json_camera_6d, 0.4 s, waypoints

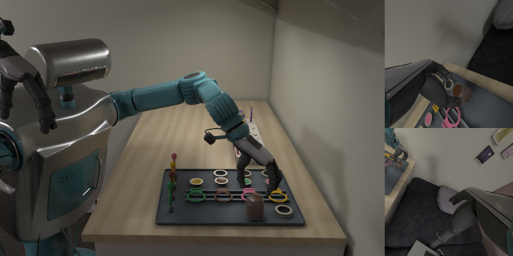R -292 -17 626, 0 93 36, 88 17 -45, 96, tips 15 -12 123, 21 106 124, 4 106 125. L 166 153 930, 0 93 36, -91 -14 38, 53, tips 15 -13 124, 24 -81 125, 7 -81 125. Base. Camera 566, 0 -93 -36
{"right": {"position": [-0.292, -0.017, 0.626], "rotation": [0.479, -0.313, 0.820, 0.878, 0.169, -0.448], "gripper": 0.096, "thumb": [0.015, -0.012, 0.123], "index": [0.021, 0.106, 0.124], "middle": [0.004, 0.106, 0.125]}, "left": {"position": [0.166, 0.153, 0.930], "rotation": [-0.407, 0.327, -0.853, -0.913, -0.145, 0.381], "gripper": 0.053, "thumb": [0.015, -0.013, 0.124], "index": [0.024, -0.081, 0.125], "middle": [0.007, -0.081, 0.125]}, "base": [0.000, 0.000, 0.000]}

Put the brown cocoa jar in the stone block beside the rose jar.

{"right": {"position": [-0.292, -0.017, 0.626], "rotation": [0.479, -0.313, 0.820, 0.878, 0.169, -0.448], "gripper": 0.096, "thumb": [0.015, -0.012, 0.123], "index": [0.021, 0.106, 0.124], "middle": [0.004, 0.106, 0.125]}, "left": {"position": [0.166, 0.168, 0.936], "rotation": [-0.407, 0.327, -0.853, -0.913, -0.145, 0.381], "gripper": 0.054, "thumb": [0.015, -0.012, 0.124], "index": [0.024, -0.081, 0.125], "middle": [0.007, -0.080, 0.125]}, "base": [0.000, 0.000, 0.000]}
